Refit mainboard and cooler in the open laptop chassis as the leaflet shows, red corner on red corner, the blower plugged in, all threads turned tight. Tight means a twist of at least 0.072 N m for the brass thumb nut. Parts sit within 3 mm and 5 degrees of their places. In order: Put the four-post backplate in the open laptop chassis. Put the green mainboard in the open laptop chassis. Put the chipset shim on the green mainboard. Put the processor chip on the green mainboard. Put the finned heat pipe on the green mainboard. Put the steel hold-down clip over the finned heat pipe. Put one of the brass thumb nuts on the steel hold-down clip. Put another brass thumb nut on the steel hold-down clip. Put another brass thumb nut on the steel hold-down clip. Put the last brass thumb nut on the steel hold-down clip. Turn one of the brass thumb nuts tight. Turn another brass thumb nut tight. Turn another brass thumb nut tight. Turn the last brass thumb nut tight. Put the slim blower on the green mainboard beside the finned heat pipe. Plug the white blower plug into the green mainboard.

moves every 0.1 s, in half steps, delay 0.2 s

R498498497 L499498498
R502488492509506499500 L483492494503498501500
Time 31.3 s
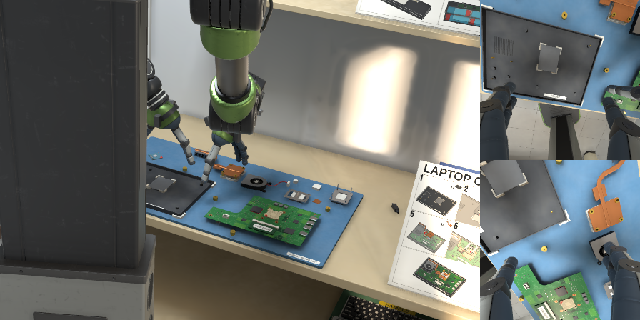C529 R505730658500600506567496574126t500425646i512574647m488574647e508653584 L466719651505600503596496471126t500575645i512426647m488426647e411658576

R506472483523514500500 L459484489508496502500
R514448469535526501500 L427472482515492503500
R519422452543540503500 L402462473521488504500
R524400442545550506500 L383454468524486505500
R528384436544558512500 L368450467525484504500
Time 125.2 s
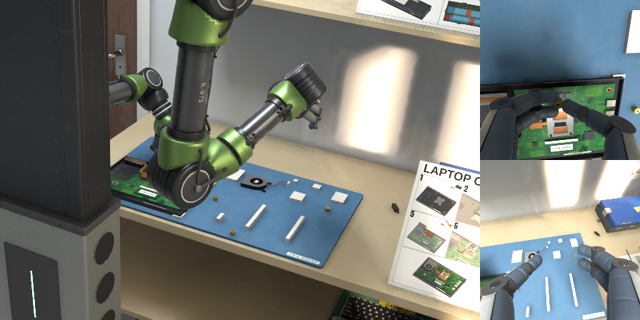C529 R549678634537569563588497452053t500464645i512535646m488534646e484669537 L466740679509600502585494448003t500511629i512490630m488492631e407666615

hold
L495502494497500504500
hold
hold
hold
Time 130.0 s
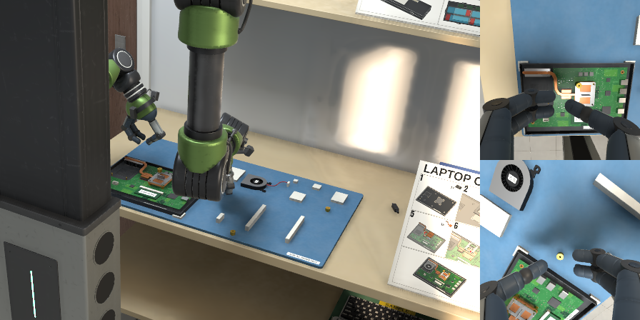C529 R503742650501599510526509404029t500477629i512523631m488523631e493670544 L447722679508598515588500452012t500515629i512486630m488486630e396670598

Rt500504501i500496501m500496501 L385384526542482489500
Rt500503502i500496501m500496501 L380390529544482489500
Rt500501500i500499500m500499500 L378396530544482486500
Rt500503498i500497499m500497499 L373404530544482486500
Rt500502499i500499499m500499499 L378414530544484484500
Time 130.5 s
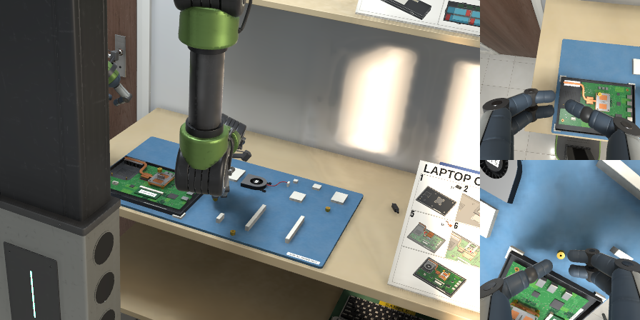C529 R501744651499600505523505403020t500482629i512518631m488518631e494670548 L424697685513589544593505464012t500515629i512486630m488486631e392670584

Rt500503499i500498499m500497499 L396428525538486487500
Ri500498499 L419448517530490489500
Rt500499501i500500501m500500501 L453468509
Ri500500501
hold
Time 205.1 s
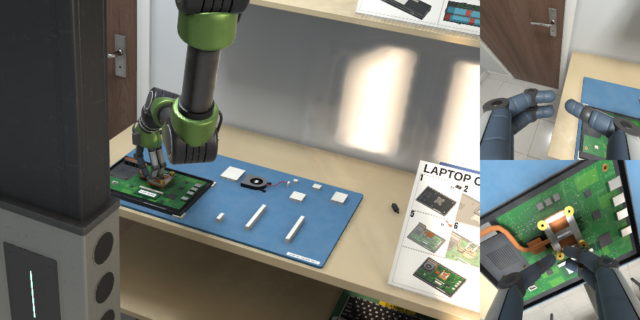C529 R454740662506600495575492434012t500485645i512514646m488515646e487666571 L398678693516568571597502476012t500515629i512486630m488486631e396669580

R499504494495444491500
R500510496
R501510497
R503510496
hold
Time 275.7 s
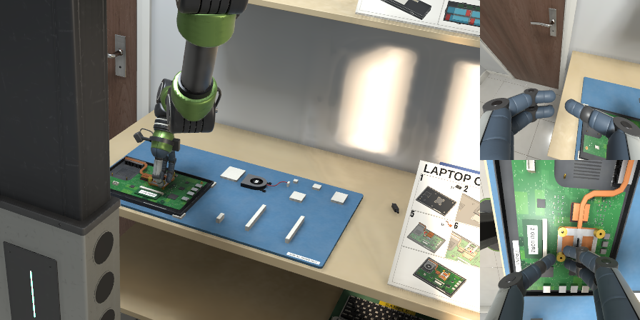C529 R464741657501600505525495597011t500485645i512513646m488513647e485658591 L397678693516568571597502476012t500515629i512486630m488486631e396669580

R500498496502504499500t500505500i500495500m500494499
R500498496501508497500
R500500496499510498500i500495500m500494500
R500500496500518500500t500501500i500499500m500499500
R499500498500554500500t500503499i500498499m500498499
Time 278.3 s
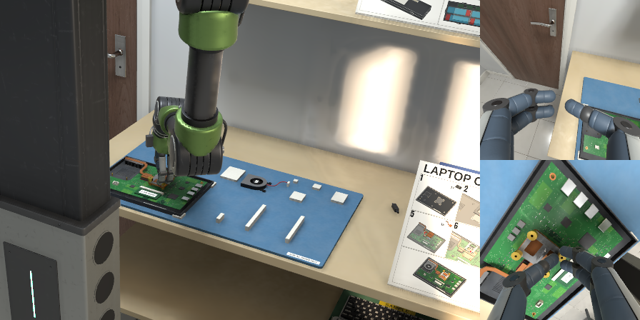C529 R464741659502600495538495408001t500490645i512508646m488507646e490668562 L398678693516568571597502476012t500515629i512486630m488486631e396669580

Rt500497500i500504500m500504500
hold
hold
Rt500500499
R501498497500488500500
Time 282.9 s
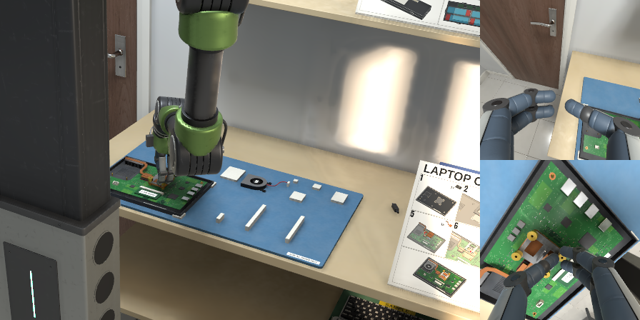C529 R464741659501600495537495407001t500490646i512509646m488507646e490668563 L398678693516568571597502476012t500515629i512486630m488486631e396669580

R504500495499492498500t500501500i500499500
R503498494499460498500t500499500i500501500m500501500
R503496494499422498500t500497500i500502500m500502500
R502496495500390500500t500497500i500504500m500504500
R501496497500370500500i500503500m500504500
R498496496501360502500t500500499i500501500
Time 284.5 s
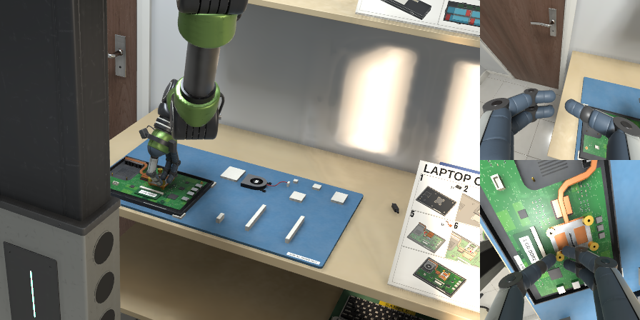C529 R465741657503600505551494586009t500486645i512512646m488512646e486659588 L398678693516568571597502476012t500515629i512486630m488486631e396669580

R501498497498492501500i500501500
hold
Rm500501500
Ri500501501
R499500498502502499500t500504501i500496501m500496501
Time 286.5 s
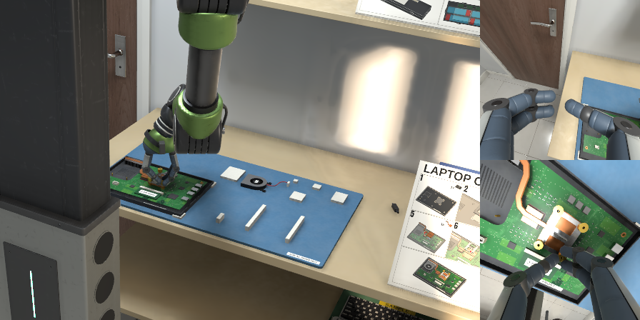C529 R464742658505600501598495520001t500490645i512509647m488508646e489664578 L398678693516568571597502476012t500515629i512486630m488486631e396669580

R503500501502600499500
R503500501503596501500
R502498499503576501500
R502498499503556501500
R502500499502548499500
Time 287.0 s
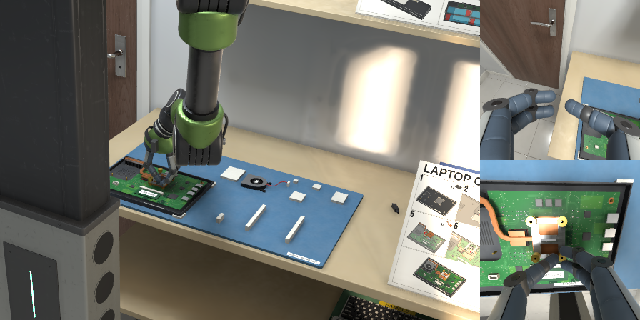C529 R464742658505600498593494463001t500490645i512508647m488507646e490667570 L397678693516568571597502476012t500515629i512486630m488486631e396669580

R502500499500546500500
R502500499500552500500
R504498498500572500500
R504500500502592499500
R504498498503580501500
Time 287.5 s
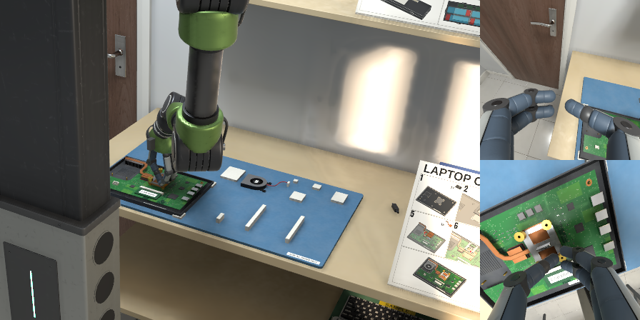C529 R464742658504600496572495431001t500490645i512508647m488507646e490668566 L398678693516568571597502476012t500515629i512486630m488486631e396669580

R504498498503548501500
hold
hold
R501500497
hold
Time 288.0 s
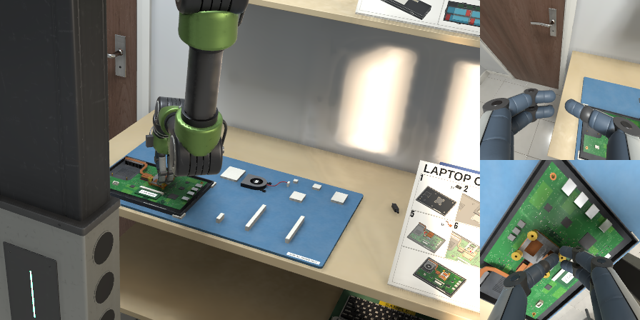C529 R464741659502600496538495408001t500490646i512508647m488507646e490668562 L398678693516568571597502476012t500515629i512486630m488486631e396669580

Rt500504499i500497499m500499500
R503498496t500501500i500499500
Rt500499500i500501500m500501500
R502500495t500498500i500503500m500503500
Rt500497500i500504500m500504500
Ri500504500m500504500
Rt500498499m500503500
hold
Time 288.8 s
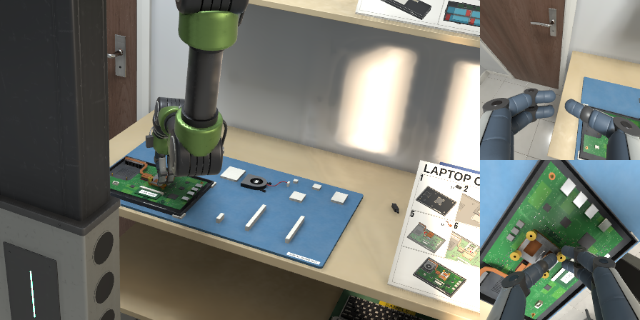C529 R464742658502600496538495408007t500487646i512511647m488510646e490668562 L398678693516568571597502476012t500515629i512486630m488486631e396669580

hold
Rm500501500
R501498497500486500500
R501496497500450500500m500501500
R499496498499414498500
R499494498500384500500
R498494496500368500500
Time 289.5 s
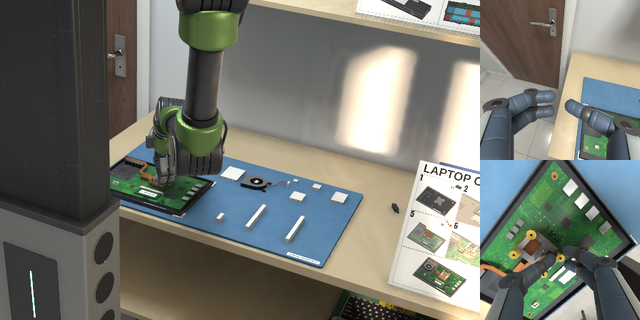C529 R464742658503600495546495411011t500485645i512513647m488513646e490668562 L398678693516568571597502476012t500515629i512486630m488486631e396669580

R498494496501360502500
R498496496501358502500
R499496498499356503500
R501498497498356501500
R500498496498356501500
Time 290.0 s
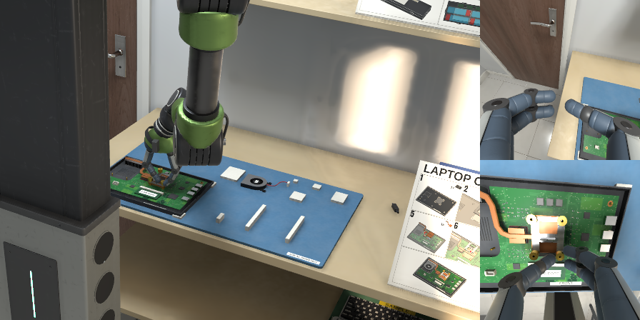C529 R464741658506600499598494483011t500485645i512513647m488513646e490666571 L398678693516568571597502476012t500515629i512486630m488486631e396669580

R500500496498356501500
R500500496498356501500
R502502495498362501500
R502500495497400499500
R500500496497444499500
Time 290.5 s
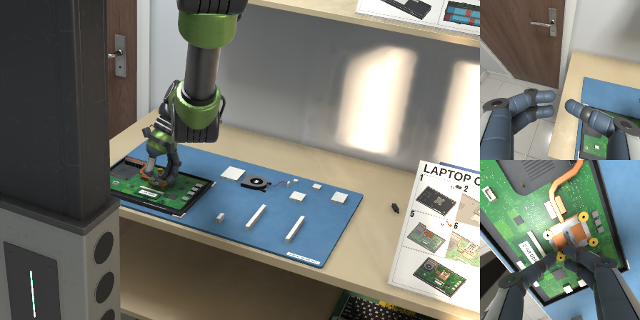C529 R464741658504600505563494577011t500485645i512513647m488513646e487660586 L398678693516568571597502476012t500515629i512486630m488486631e396669580

R501498497
hold
hold
hold
R501498497501504502500t500504500i500495500m500496500
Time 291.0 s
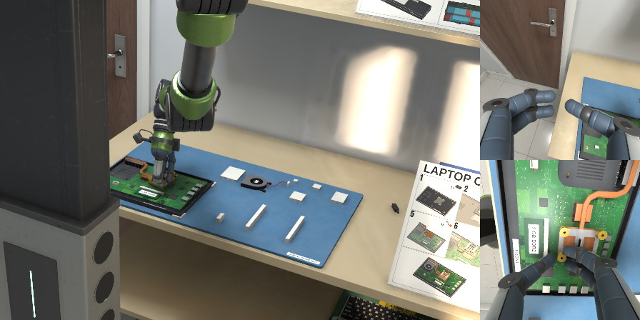C529 R464742657502600505523495597011t500485645i512513647m488513646e484658591 L398678693516568571597502476012t500515629i512486630m488486631e396669580

R501498497501508502500
R501500497503512501500t500504500i500494500m500496500
R501500497502518499500t500504500i500494499m500495500
R499500498500554500500t500501499i500498499m500499499
R497500499500592500500t500504498i500497498m500497498
R498500501501624502500t500506497i500496498m500496498
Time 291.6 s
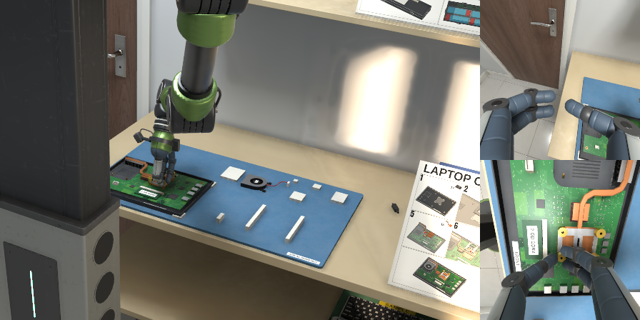C529 R464741657502600506529494595004t500488646i512509647m488510647e485658590 L398678693516568571597502476012t500515629i512486630m488486631e396669580

R498498501501636502500
R498498501501638502500
R499498503501640502500
R501498502501640502500
R501498502501640502500
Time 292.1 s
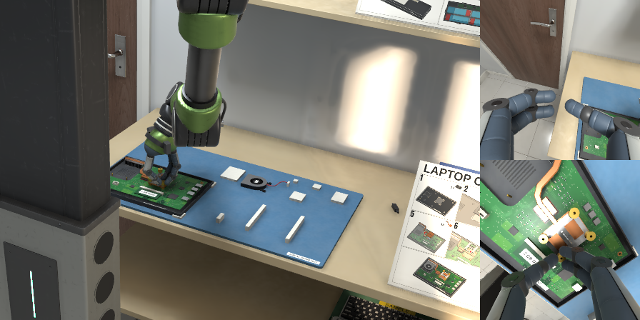C529 R464742658505600503590494544002t500489645i512507646m488509646e489663581 L398678693516568571597502476012t500515629i512486630m488486631e396669580

R503498501501638502500
R503498501501638502500
R503500501503634501500
R503500501503626501500
R503498501503594501500
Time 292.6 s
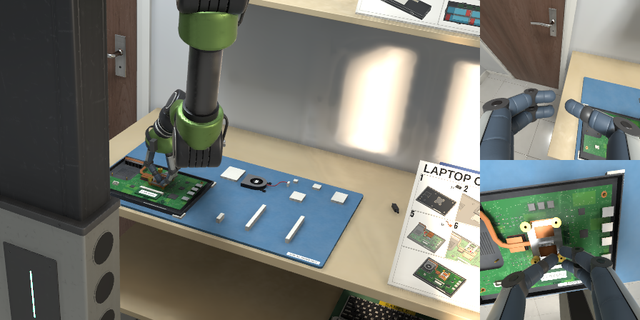C529 R464741658505600496585494447002t500489645i512507646m488509646e490667567 L397678693516568571597502476012t500515629i512486630m488486631e396669580

R502498499503554501500
R502498499503522501500
hold
hold
hold
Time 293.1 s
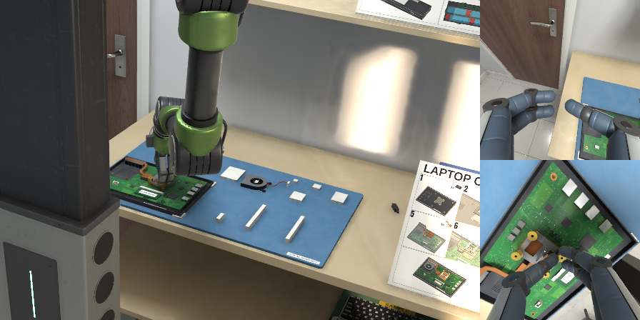C529 R464741659502600496538495408002t500489645i512507646m488509646e490668563 L398678693516568571597502476012t500515629i512486630m488486631e396669580

Ri500496498
R502500495500494500500t500502499i500499499m500499499
R502498495499462498500t500498500i500504500m500502500
R502498495499424498500t500496501i500506500m500504500
R500496496500390500500t500497501i500506501m500504501
R498494496500370500500t500498501
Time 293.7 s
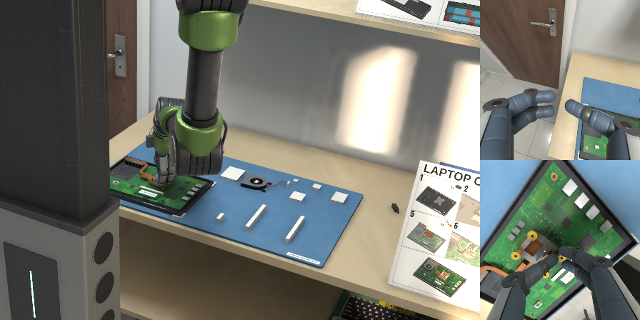C529 R464741659502600496543495410003t500488645i512508646m488510646e490668562 L398678693516568571597502476012t500515629i512486630m488486631e396669580

R498494496501362502500
R496494497501358502500m500501500
R498496496501356502500
R498498496501356502500
R500498496498356501500
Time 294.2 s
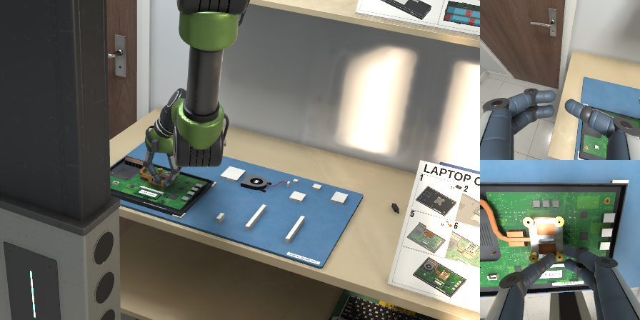C529 R464741658506600499597494477012t500485646i512514647m488513647e490666570 L398678693516568571597502476012t500515629i512486630m488486631e396669580

R502500495498356501500
R502500495497356499500
R502502495499356498500
R500500496497386499500
R500498496498430501500
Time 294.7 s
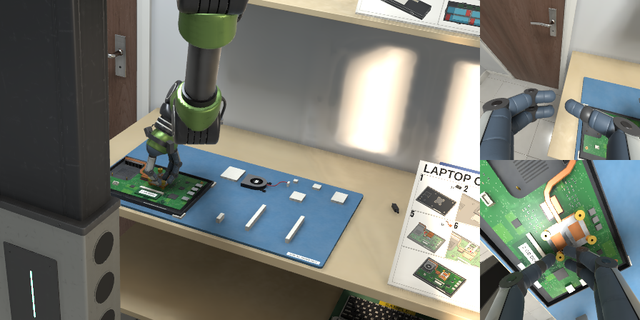C529 R465741658503600505568494573012t500485646i512514647m488514647e488661585 L398678693516568571597502476012t500515629i512486630m488486631e396669580

hold
hold
R501500497
hold
R499500498500502500500t500506500i500494500m500495500
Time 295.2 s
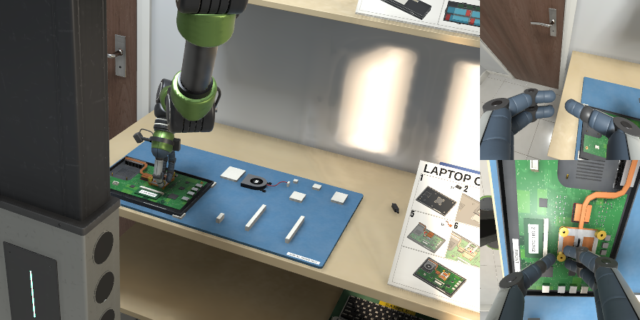C529 R464741657501600505523495597012t500485646i512514647m488514647e485658591 L397678693516568571597502476012t500515629i512486630m488486631e396669580

R499500498499506498500
R500500496499510498500t500507500m500494500
R501500497499512498500t500501499i500494499m500497499
R501500497500520500500t500505498i500497499
R499500498502556499500t500508496i500495497m500494497
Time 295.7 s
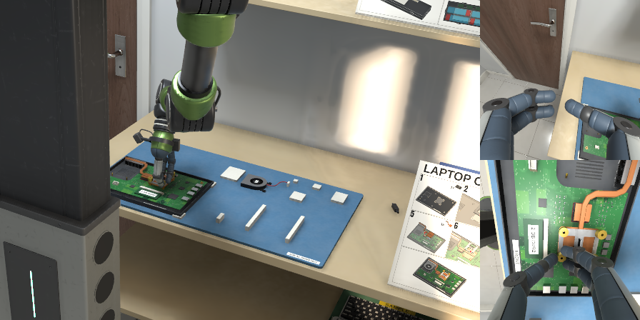C529 R464742657501600505526495596004t500489647i512509647m488510647e484658591 L398678693516568571597502476012t500515629i512486630m488486631e396669580

R497500499502596499500t500508497i500497498m500495498
R498500501502626499500t500506497m500496498
R499498503501636502500i500497499
R499498503501640502500t500507497
R501498502501640502500i500496498m500496498
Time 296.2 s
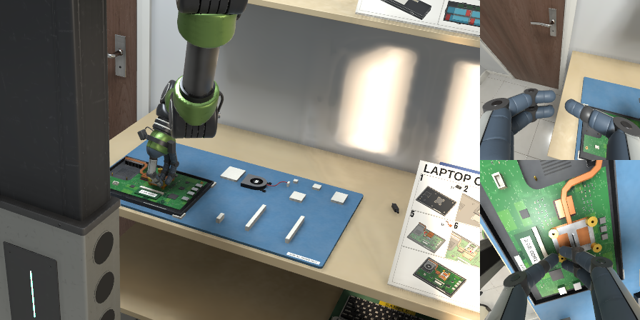C529 R464742657505600504566494575001t500490646i512508646m488509646e487660587 L398678693516568571597502476012t500515629i512486630m488486631e396669580

R502498504503640501500
R504498503503640501500
R504498503503640501500
R504498500504638500500
R504498500504634498500
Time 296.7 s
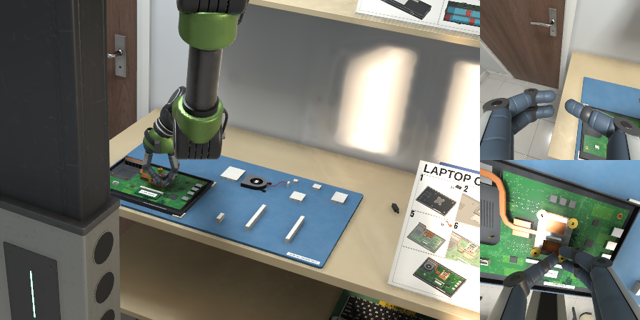C529 R464742658506600498598494483001t500490645i512507646m488509646e490666573 L397678693516568571597502476012t500515629i512486630m488486631e396669580

R504498500504626498500
R503498501504592500500
R503498501504552500500
Ri500498499m500497499
Rt500505498
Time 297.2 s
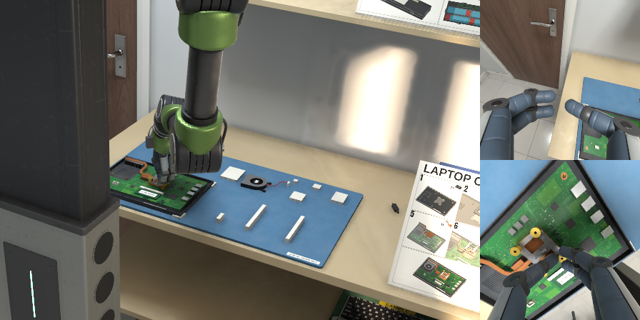C529 R464742659503600494545494411001t500490645i512507646m488509646e490668564 L398678693516568571597502476012t500515629i512486630m488486631e396669580

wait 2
R503498496i500498499m500497499
Rt500501499i500501500m500499499
R502498495t500497500i500504501m500502500
Rt500496500i500506501m500503500
Rt500496500m500504500
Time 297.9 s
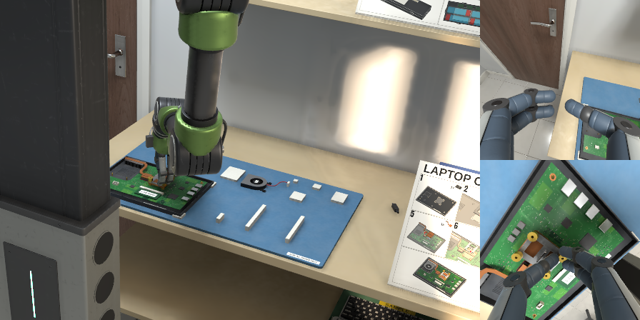C529 R464742659502600495537495407002t500490645i512508646m488510646e490668563 L398678693516568571597502476012t500515629i512486630m488486631e396669580

Rt500497500i500505500
R501498497500486500500t500499500i500502500
R501498497500450500500m500500501
R499496498500412500500i500499500
R498496496498384501500m500499500
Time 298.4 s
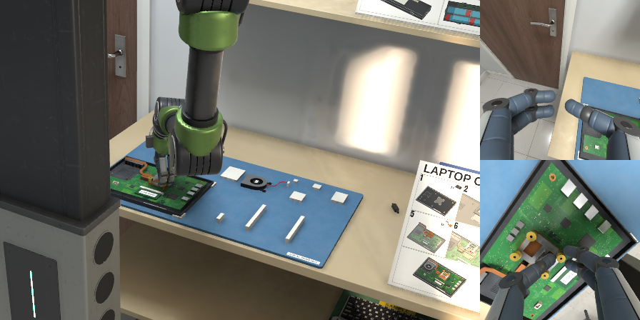C529 R464742658503600495541495409012t500485645i512514647m488514646e490668562 L398678693516568571597502476012t500515629i512486630m488486631e396669580

R498494496498368501500
R499494498501360502500
R499496498501356502500
R498496496499356503500
R498498496499356503500
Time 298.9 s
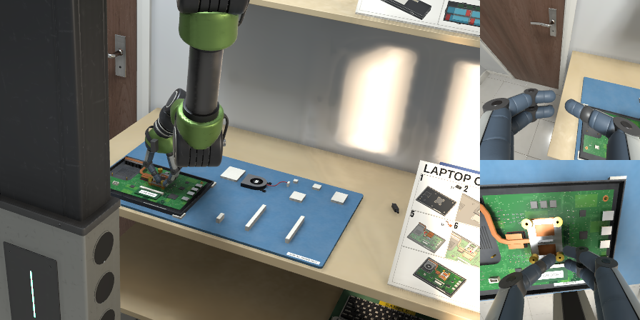C529 R464741658507600498596493473011t500485645i512513646m488513646e490667569 L398678693516568571597502476012t500515629i512486630m488486631e396669580

R500498496498356501500
R502500495498356501500
R502500495498356501500
R502500495498362501500
R502500495497398499500
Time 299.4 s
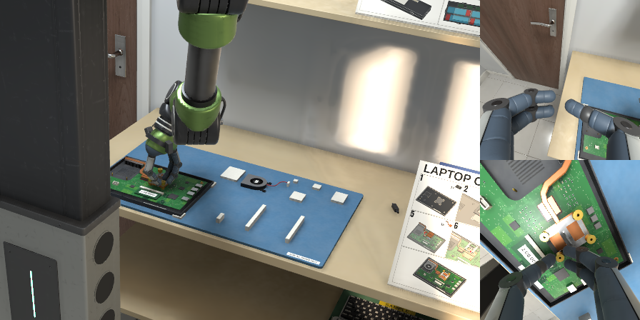C529 R464741658505600505571493570011t500485645i512513646m488513646e488662584 L398678693516568571597502476012t500515629i512486630m488486631e396669580

R500500496497444499500
hold
hold
hold
hold
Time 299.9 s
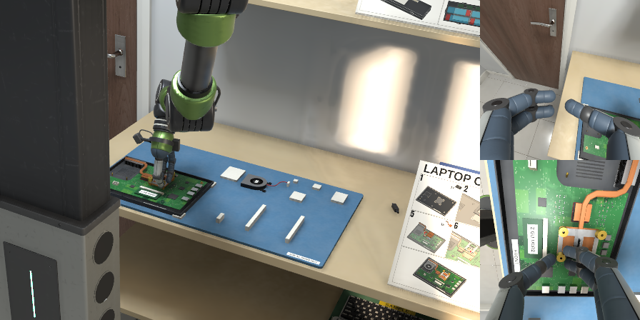C529 R464742657502600505524495597011t500485645i512513646m488513646e484658591 L397678693516568571597502476012t500515629i512486630m488486631e396669580

R500498496500504500500t500505500i500495500m500495500
R500496496501508502500
R500496496501510502500t500505500i500495500
R501498497501518502500t500499500i500495500m500495500
R499500498500552500500i500494500m500494500
R499500498500592500500t500504499i500498499m500498499
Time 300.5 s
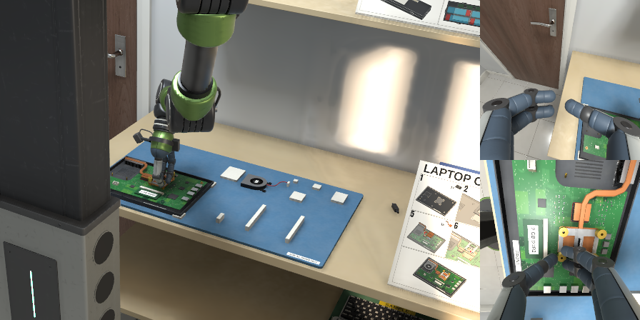C529 R464741657501600505527495596004t500488646i512510647m488510647e485658591 L398678693516568571597502476012t500515629i512486630m488486631e396669580

R497500499500624500500t500508498i500497498m500497498
R499498498500636500500t500510497i500497498m500496497
R500498500501640502500t500508497i500497498m500494497
R500498500501640502500i500496498m500493497
R501498502501640502500t500507497
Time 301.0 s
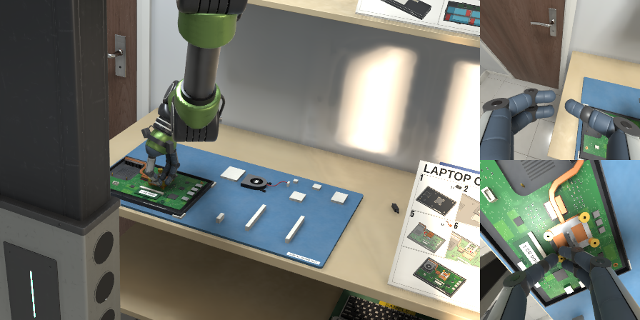C529 R464742658505600503578494562001t500489646i512507646m488509647e488661584 L398678693516568571597502476012t500515629i512486630m488486631e396669580

R501498502501640502500
R503498501503640501500
R503498501502640499500
R504498500502634499500
R504498500503626501500
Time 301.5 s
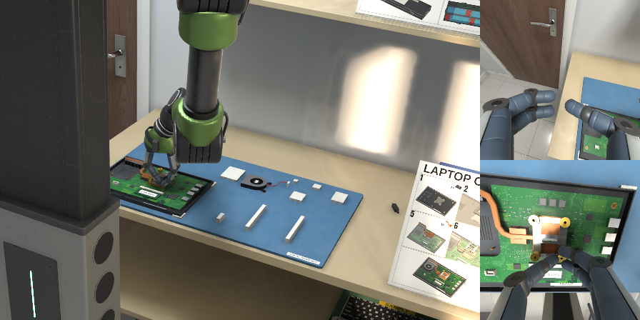C529 R464742658505600497594494465001t500490646i512506646m488509647e490667570 L398678693516568571597502476012t500515629i512486630m488486631e396669580

R503498501504596500500
R502498499504556500500t500508497i500498500
hold
hold
hold
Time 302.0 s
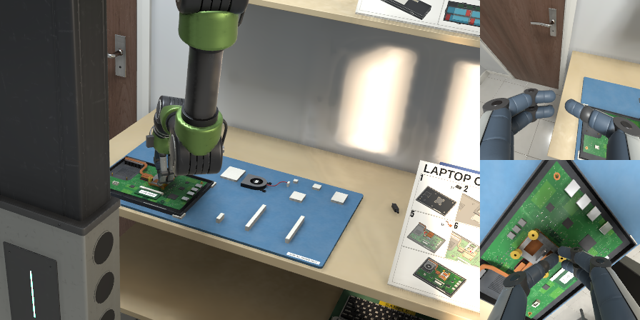C529 R464742659501600495540495409000t500490646i512506646m488509647e490668563 L398678693516568571597502476012t500515629i512486630m488486631e396669580

hold
Rt500505498i500498499m500496498
R503498496500494500500t500501500i500499500m500499500
R502498495500460500500t500499500i500501500m500501500
R500496496500422500500t500497500i500503500m500502500
R500496496500388500500t500497500i500504500m500504500
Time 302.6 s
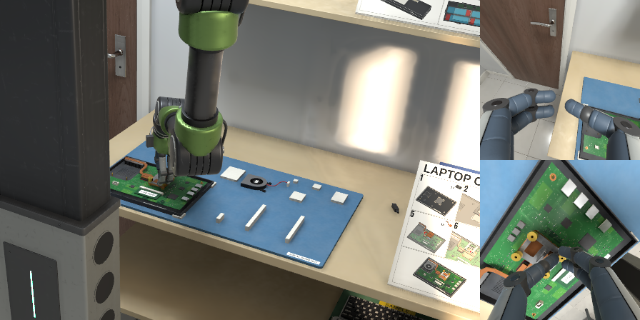C529 R464741659502600495538495408001t500490646i512506646m488509647e490668562 L398678693516568571597502476012t500515629i512486630m488486631e396669580

R498494496500370500500t500498499i500504500m500504500
R498494496501362502500t500499499i500503500
R498494496501358502500t500499499
R499496498501358502500
R498498496501358502500t500501500i500502500
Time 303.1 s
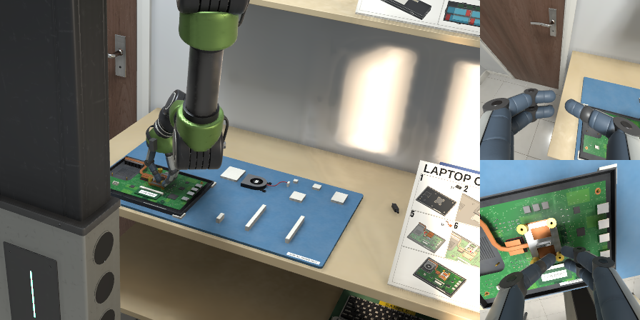C529 R464741658506600497591494458010t500485646i512510646m488513647e490667568 L398678693516568571597502476012t500515629i512486630m488486631e396669580

R500498496499358503500t500501500i500502500
R502500495498358501500i500502500
R502500495498358501500
R502502495498360501500
R500500496498392501500
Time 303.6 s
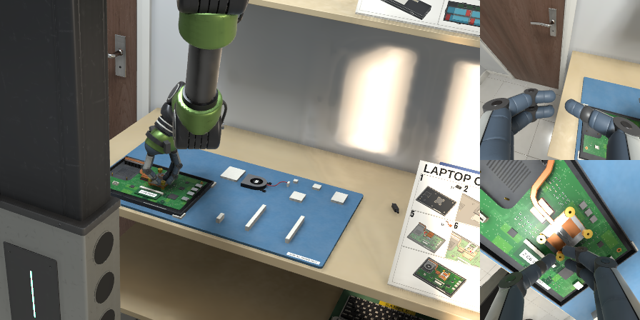C529 R464741658504600504582494557011t500485645i512512646m488514647e488662583 L398678693516568571597502476012t500515629i512486630m488486631e396669580

R500500496497436499500
hold
R501498497
hold
hold
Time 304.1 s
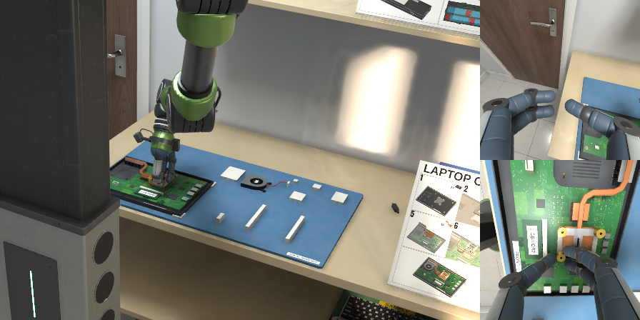C529 R464742657501600505527495596011t500485645i512513646m488514647e485658591 L397678693516568571597502476012t500515629i512486630m488486631e396669580

R501500497501504502500t500505500i500495500m500494500
R501500497503508501500
R501500497503512501500t500505500
R501500497500520500500t500499500m500494500
R499500498500554500500t500503499i500498499m500498499
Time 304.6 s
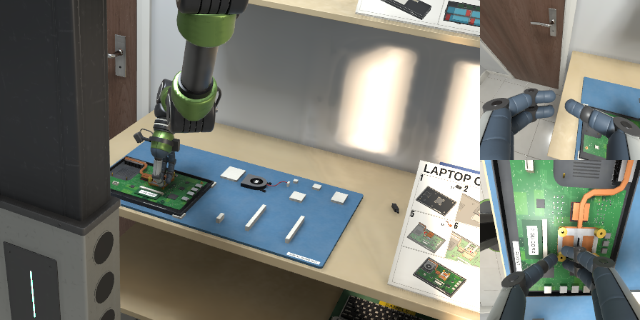C529 R464742657501600505529495596005t500488646i512510647m488510647e485658591 L398678693516568571597502476012t500515629i512486630m488486631e396669580

R499500498500592500500t500506497i500496498m500495497
R497500499500620500500t500506498i500497499m500497498
R498498501501632502500i500498499
R498498501501636502500t500505498
R501498502501638502500
